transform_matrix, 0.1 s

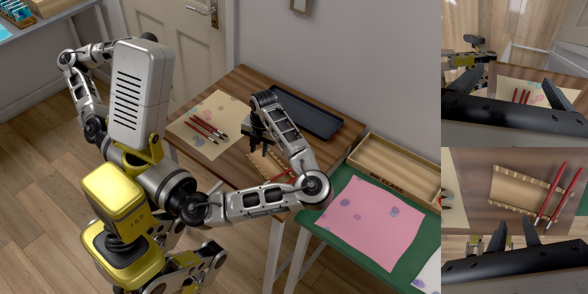R 357 -174 103, 0 1 -100, 24 -97 -1, 30. L 322 282 112, 0 0 -100, 100 -1 0, 110. Base. Camera -275 -635 1004, 47 47 -75, 68 -73 -3
right matrix: 0.970 0.245 0.000 0.357 0.245 -0.969 0.011 -0.174 0.003 -0.010 -1.000 0.103; gripper: 0.030
left matrix: 0.013 1.000 0.000 0.322 1.000 -0.013 0.001 0.282 0.001 0.000 -1.000 0.112; gripper: 0.110
base: 0.000 0.000 0.000

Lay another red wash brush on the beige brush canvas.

right matrix: 0.999 -0.043 0.002 0.358 -0.043 -0.999 -0.001 -0.220 0.002 0.001 -1.000 0.101
left matrix: 0.013 1.000 0.001 0.322 1.000 -0.013 0.002 0.282 0.002 0.001 -1.000 0.112
